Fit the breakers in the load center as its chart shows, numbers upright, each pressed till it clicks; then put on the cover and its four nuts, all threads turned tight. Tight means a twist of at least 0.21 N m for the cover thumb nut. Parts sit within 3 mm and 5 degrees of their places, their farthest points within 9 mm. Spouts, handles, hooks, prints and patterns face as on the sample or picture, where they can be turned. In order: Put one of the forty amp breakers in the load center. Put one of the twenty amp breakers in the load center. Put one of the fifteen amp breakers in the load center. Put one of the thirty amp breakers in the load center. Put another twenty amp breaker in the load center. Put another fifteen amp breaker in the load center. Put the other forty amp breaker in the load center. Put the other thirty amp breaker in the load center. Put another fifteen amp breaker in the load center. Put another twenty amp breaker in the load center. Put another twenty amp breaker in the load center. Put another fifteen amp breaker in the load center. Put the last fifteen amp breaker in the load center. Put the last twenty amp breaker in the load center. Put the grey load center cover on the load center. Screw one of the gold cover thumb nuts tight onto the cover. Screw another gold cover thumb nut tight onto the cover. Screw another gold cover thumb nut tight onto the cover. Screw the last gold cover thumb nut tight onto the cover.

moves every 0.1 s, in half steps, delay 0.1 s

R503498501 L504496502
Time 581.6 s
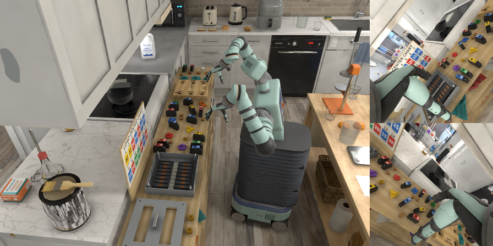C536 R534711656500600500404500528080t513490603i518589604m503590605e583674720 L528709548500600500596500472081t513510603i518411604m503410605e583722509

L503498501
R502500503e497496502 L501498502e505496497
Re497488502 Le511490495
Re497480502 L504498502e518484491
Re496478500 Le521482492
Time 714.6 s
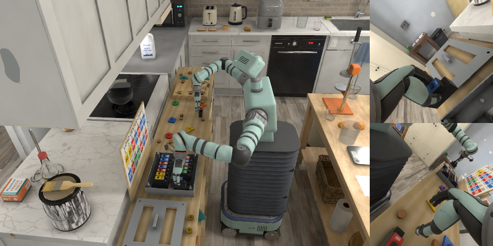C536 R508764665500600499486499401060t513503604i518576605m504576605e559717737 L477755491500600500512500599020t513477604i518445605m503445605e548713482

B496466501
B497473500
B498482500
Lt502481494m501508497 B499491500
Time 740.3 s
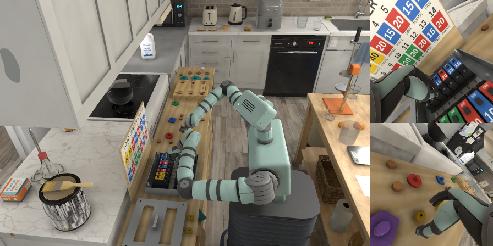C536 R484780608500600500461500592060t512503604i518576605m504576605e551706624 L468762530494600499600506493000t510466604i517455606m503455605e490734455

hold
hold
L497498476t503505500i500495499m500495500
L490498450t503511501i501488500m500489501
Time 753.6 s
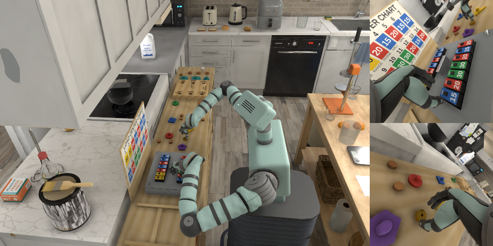C536 R484780607500600500461500592037t513516604i520566605m505565605e551706624 L477764502494600506573509432036t512484604i518436605m503436606e493741416

L539500381492574495500e576484369
L537498382493574497500e580474386
L536498381493572497500e580470405
L536504385493570497500e575472424
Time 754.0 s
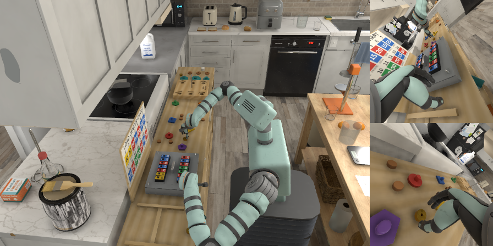C536 R484780607500600500461500592041t513513604i520566605m506566605e551706624 L486764476498600503526503404036t512485604i518436606m503436605e510739387

L531534407496558498500
L521564435496540498500
L511568465496522498500
L505556490
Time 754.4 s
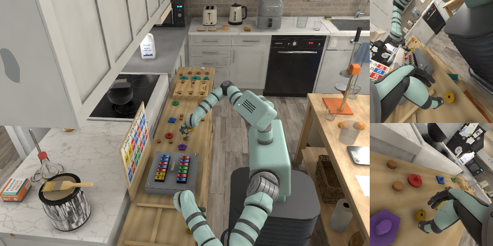C536 R484780607500600500461500592041t513512604i520567605m506566605e551706624 L491774458499600501489501401036t512485604i518436606m503436605e524737375

L503530498
L502508499
hold
hold
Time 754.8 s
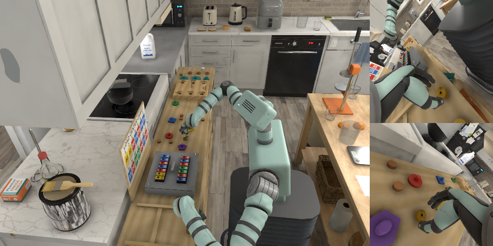C536 R484780607500600500461500592041t513512604i520567605m506566605e551706624 L491780458500600500487500401036t512485604i518436606m503436605e526741375

hold
hold
hold
R503498501 L501498502
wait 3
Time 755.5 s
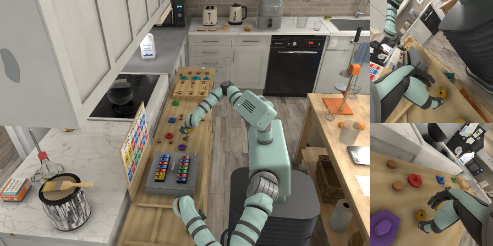C536 R484780607500600500461500592041t513512604i520567605m506566605e551706624 L491780458500600500487500401036t512485604i518436606m503436605e526742375

Li500499500
Lt500506501i500493501m501496501
Lt500515501i501483501m501488502
Lt501522500i501481500m502479501
Lt501520498i502483497m502479499
Li501490497
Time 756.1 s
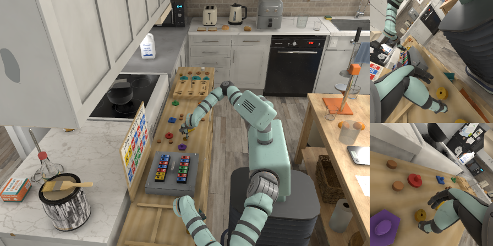C536 R484780607500600500461500592041t513512604i520567605m506566605e551706624 L491780458500600500487500401070t512502605i519418606m504421607e526742375

hold
hold
Lm500499500
R500506500t500505500i500495500m500496500 Lt500496501i500509501m500505500
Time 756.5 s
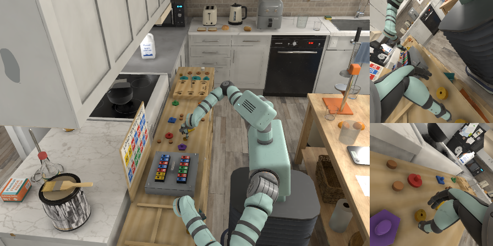C536 R484780607500600500461500592041t513512604i520567605m506566605e551706624 L491780458500600500487500401081t513510603i520411604m505411605e526742375

R500524500 Lm500505500
R500532500t500505500i500495500m500496500 Lt500495501i500508501m500505500
R500526500t500504500i500496500m500496500 Lt500494500i500506500m500505500
R502514499t500503500i500496500m500496500 Lt500494500i500506500m500505500
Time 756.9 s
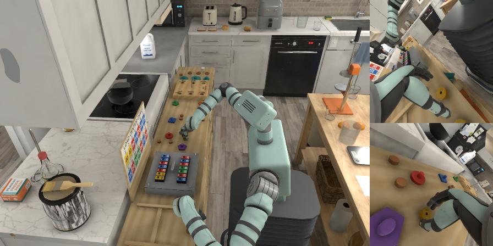C536 R484785607500600500461500592032t513517604i520561605m505562605e550709624 L491780458500600500487500401075t513505604i520420605m505416605e526742375

R502506499t500503500i500496500m500496500 L503496498i500505500m500505500
Rt500503500i500496500m500496500 Lt500495500i500506500m500505500
Rt499503500i500496500m500496500 L502498499t500495500i500506500m500505500
Rt499499500i500496500m500496500 Lt500495500i500505500m500505500
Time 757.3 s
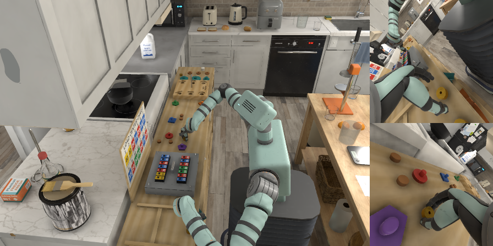C536 R484787607500600500461500592025t513520604i520557605m505558605e549710624 L491780458500600500487500401061t513499604i520428605m505422605e526741375

Rt500502500i500499500m500499500 L502498499t500495500i500505500m500505500
R503486501t501510498i500497499m500497499 Lt500495500i500505500m500505500
R503464501t502518496i499495499m500495498 Lt500495500i500505500m500505500
R503438498t502518495i499493498m499493497 L502498499t500495500i500505500m500505500
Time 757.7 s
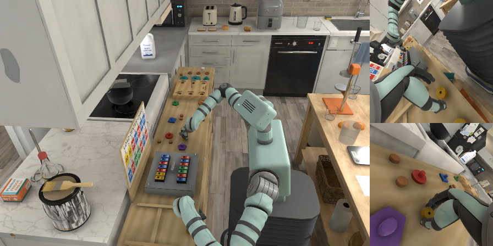C536 R484786607500600500461500592023t513520604i520556605m505557605e549709624 L491780458500600500487500401051t513494604i520433605m505428605e526742375

R503418498t502517495i499491497m499491497 Lt500495500i500505500m500505500
R495414492500490500500i499489497 L502500499t500495500i500505500m500505500
R484422479502472499500 L502502499t500496500i500505500m500505500
R468442464502450499500t501517495 L502504499t500496500i500504500m500505500
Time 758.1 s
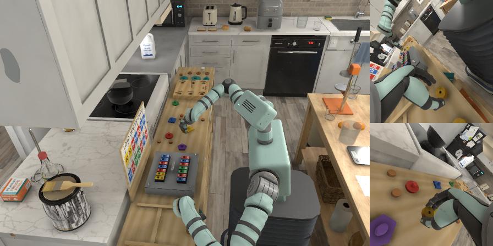C536 R483768606499600500455500590021t513522604i520556605m505556605e553703624 L491780458500600500487500401038t513487604i520440605m505434605e526742375

R451472445500426500500 L502506499t500496500i500505500m500505500
R442492435500412500500e486506497 L502510499t500496500i500505500m500505500
R440498431500408500500e477508493 L503516501t500496500i500505500m500505500
R442498430498406501500 L503518501t500495500i500505500m500505500
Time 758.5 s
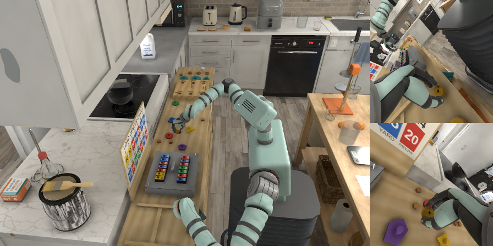C536 R473763596500600501419500558021t513522604i521555605m505556605e553702624 L491782458500600500487500401029t513484604i520445605m505440605e527743375

R442500430498406501500 L502518499t500495500i500505500m500505500
R440500431498406501500 L502516499t500495500i500505500m500505500
R440498431498406501500 L502510499t499500500i500506500m500501500
R439498432498408501500 Lt500496499i500502499m500502499
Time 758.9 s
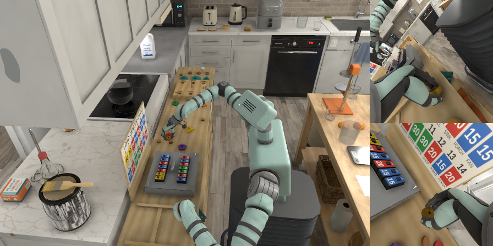C536 R460763580501600501400501490021t513522604i521555605m505556605e545706621 L491786458500600500487500401021t513480605i520450606m505444606e528745376

R439498432498410501500 Lt500489497i499504498m500505498
R450500439498422501500 L500492496t500492498i499501498m500503498
R465506456499442503500 L501468497i499502499m500503499
R481504474499466503500 L502440499t500493498m500504498
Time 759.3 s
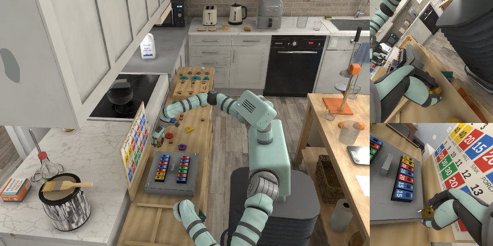C536 R446764565501600500431501427021t513522604i521555605m505556605e530714612 L491785458500600500487500401018t513478604i520451605m505444605e528745376

R496500490499486503500 L506416501t500492498i500504499m500506498
L504410514501504502500t500492498
L504422536500514500500t500494499i500504499
R503498501500500500500 L501446566500526500500t499504502i500498501m500499502
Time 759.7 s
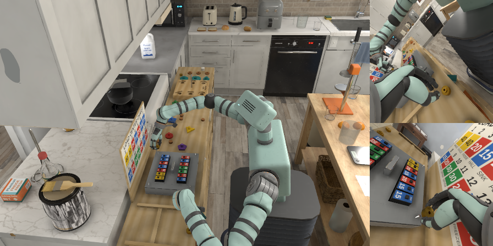C536 R445764563499600500439499420021t513522604i521555605m505556605e526718608 L491768460499600500485500401006t513470602i520454604m505450603e524735375

L501474596502538499500t499502503i500501502m500501502e406528590
L503492614500546500500t500501502m500502501e403536613
L503496614500546500500t500497500i500504500m500505500
Rt503517495i498490497 L506496574500528500500t500494500i500504499m500505500
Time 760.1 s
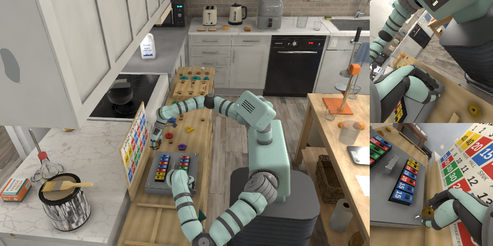C536 R444765563499600500439500420021t513522604i521555605m505556605e525718608 L491764481500600500456500410006t513472605i520455606m505451605e505738393

L506498525501508502500m500505500
Lt500496500m500505500
Lt500495500i500501500
Lt501493498i499503500m500503499
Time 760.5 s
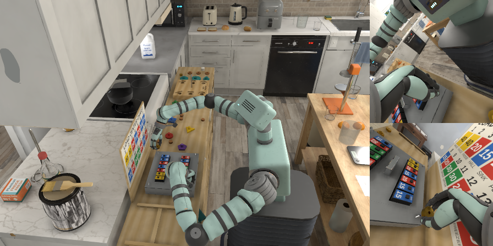C536 R445764563499600500439499420021t514522604i520555605m505555605e526717608 L492763488500600500449500414000t513467605i520458605m505457605e498739403

Lt501487495i498507498m499505497
Lm499506497
Lt500497499i500502499m500502499
hold
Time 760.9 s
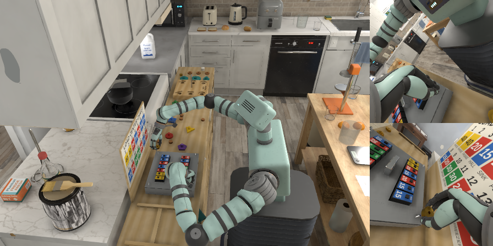C536 R444765563499600500439500420021t514522604i520555605m505555605e526718608 L491764488500600500449500414000t512463604i520459605m505458605e499739403

Lt500503501i501493502m500503497
Lt500517503i501477504m499509485
Lt499533501i498464502m499510471
Lt498539499i494463499m500504465
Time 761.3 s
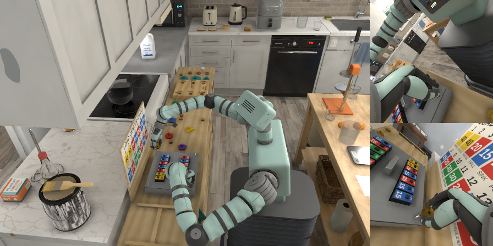C536 R445765563499600500439500420021t514522604i520555605m505555605e526718608 L491764487500600500449500414005t512474606i521447608m504465596e499739403

Rt500517495m501493497 Lt501530497i495475497m501498475
Lt502518497i496482496m501496488
Li497489497
Lm500498497
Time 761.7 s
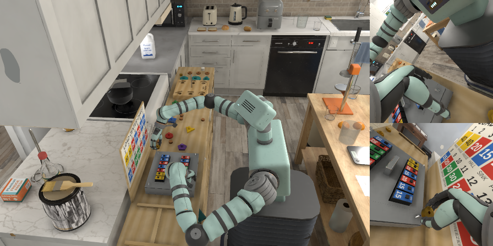C536 R445765563499600500439500420021t513522604i520555605m506556605e526718608 L491764488500600500449500414056t513508604i515415606m505465565e499739403

Li498497499
L502498499500496500500t499497501i499504501
L502498492498484497500t499491501i499510501
L502498485496466490500t500486501i500511501
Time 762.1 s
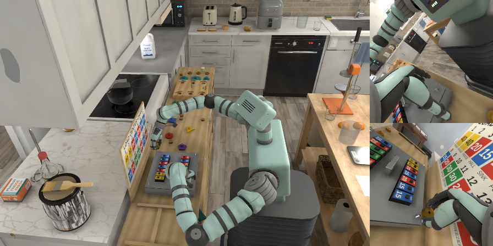C536 R444765563499600500439500420021t513522604i520555605m506556605e526718608 L491764487500600500451500413057t513509604i513414605m505463562e499740402

L499500477496448486500t500487500i500511500
Rt503517495i498490497 L500500469495434482500t500490500i500510500
L500500467497426481500t500497500i500501500
L500502467499426479500t500494500i500505500m500500499
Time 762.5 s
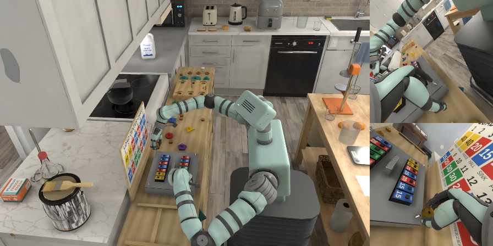C536 R445765563499600500439500420021t513522604i520555605m506556605e526718608 L491764482513599499493500400035t513494605i513429606m505463562e504737394

L500502467503426479500t500498500i500502500m500501500e547490447
L499502465506424480500t500497500i500504500m500500501
L501502464510424482500t500497500i500503500m500500501
L502502466513426483500t500496500i500504500m500500499
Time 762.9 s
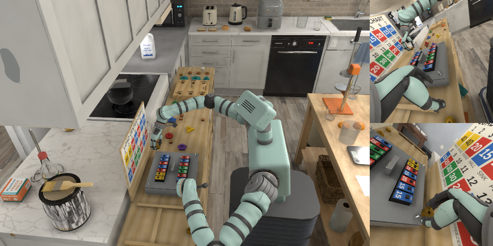C536 R444765563499600500439500420021t514522604i520555605m506556605e526718608 L491765475525596514549500413031t513491605i513431606m505464563e515733381

L504502465515426483500t500499500i500502500m500500499
L505502466516428488500t500497500i500504500e558480461
L505502473514442491500t500499500i500499500m500500501e543492475
L503502486511462495500e533566493
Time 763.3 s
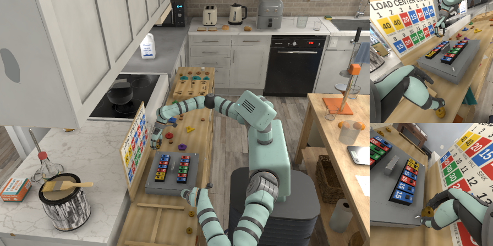C536 R445764563499600500439500420021t514522604i520555605m506556605e525718608 L492766468521590538587500452026t513488605i513435606m505464562e528727371

L502500492505480497500t500501500e525596506
L500498493
hold
hold
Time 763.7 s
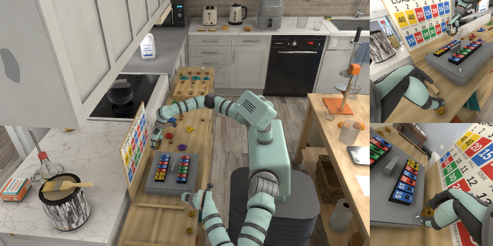C536 R444764563499600500439500420021t514522604i520555605m506556605e525717608 L492766466517588544593500464027t513488605i513433606m505464563e534738370

hold
hold
L502516496511490498500
L501538490522480493500e550558497
L502558485534472490500
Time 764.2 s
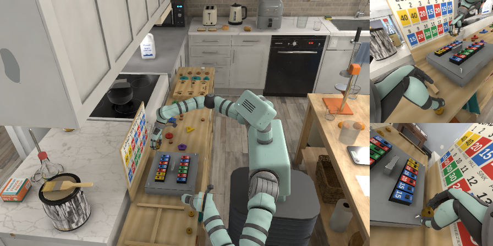C536 R444765563499600500439500420021t514522604i520555605m506556605e525717608 L491768466516587547594500466027t513488605i513433606m505464563e536740370

L504572481540468492500
L506564487527476495500
L504548495511488498500
L503526501503496501500
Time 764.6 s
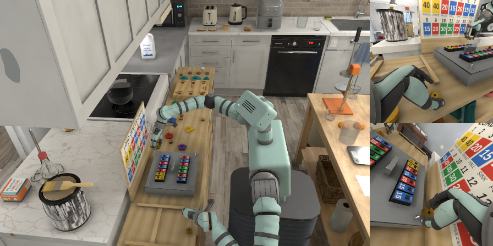C536 R445764562499600500439500420021t514522604i520555605m506556605e525718608 L492783463509571570599500487027t513488605i513433606m505464563e556758371

hold
hold
L502496499
L502498499t500497500i500503500
L502504499t500495500i500505500
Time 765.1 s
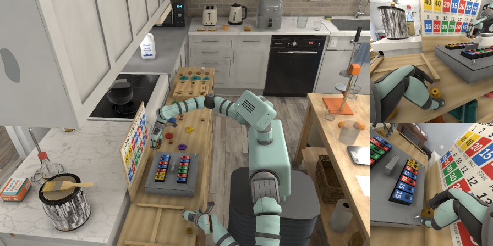C536 R444765563499600500439500420021t514522604i520555605m506556605e525718608 L492785463508571570599501488027t513488605i513433606m505464563e558760372

L503510501t500495500i500505500
L503512501t500495500i500506500
L502508499t500495500i500507500
Lt500495500i500506500
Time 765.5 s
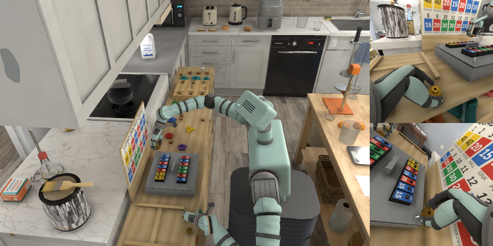C536 R445765563499600500439500420021t514522604i520555605m506556605e525718608 L492787463508571570599501488020t513483605i513438606m505464563e559761373

Lt500495500i500507500
Lt500498499i500504499
L501498502t500493498i501509497m500500498
Lt501487497i502513496m500500497
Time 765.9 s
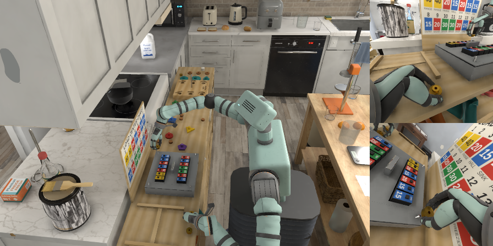C536 R445764563499600500439500420021t514522604i520555605m506556605e525718608 L492788463508571570599501488015t513481605i513443606m505464563e559761373

Lt500491498i501507498
Lm500500497
Lm500500497
Li501508498
Lm500500497
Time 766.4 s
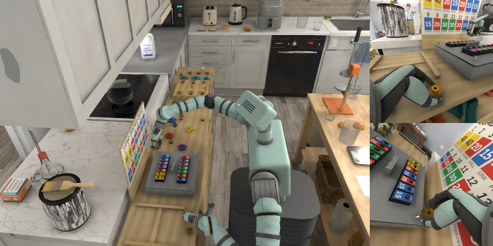C536 R445765563499600500439500420021t514522604i520555605m506556605e525718608 L491788463508571570599501488014t513480604i513444605m505463558e559762373

L502494499t500491498i501509498
L502480499497500499500m500500497
L500466500491500501500
L492474498473502503500t501490498i501510498m500500498
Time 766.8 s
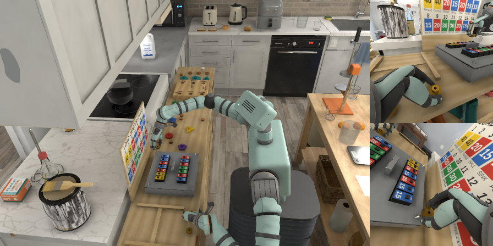C536 R445764563499600500439500420021t514522604i520555605m506556605e525718608 L491785463508572569599500488014t513480604i513444605m505463555e558761372

L485486495457502506500m500499498
L481492496448500507500t501489498i502511497
L481492496445498506500t501487497i502513496
L480492494443500507500t501486497
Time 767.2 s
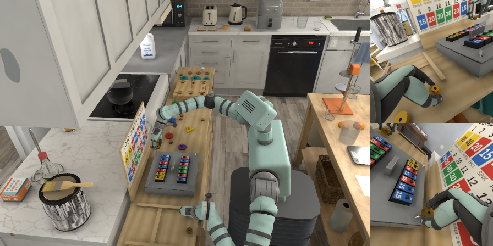C536 R445764563499600500439500420021t514522604i520555605m506556605e525718608 L488784462506588546599500487015t513480604i513444606m505463553e544756373

L480494494443500507500
L480496494443500507500
L481496493443500507500
L480496494443500507500e429502564
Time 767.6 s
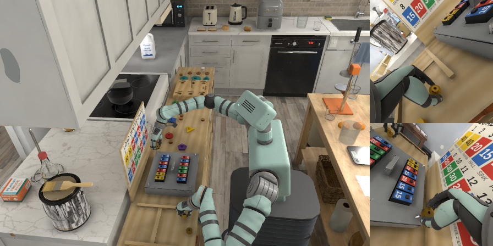C536 R444765563499600500439500420021t514522604i520555605m506556605e525718608 L482784459500600500599500488014t513480604i513444605m505462553e524754382

L480496494443500507500
L481498496443500507500e431474563
L482500497443502507500e421436559
L482500497446502508500e419408563
